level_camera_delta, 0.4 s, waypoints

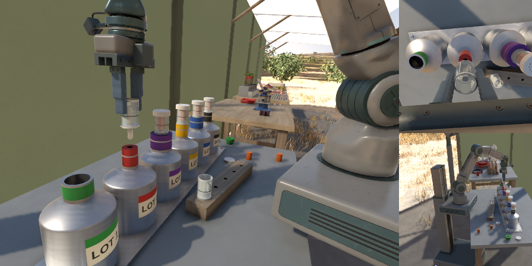R -134 72 417, 0 100 1, 36 0 93, 35. Base. Camera 338, 2 27 96, 100 -6 0

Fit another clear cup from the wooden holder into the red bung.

R498523500500500500496
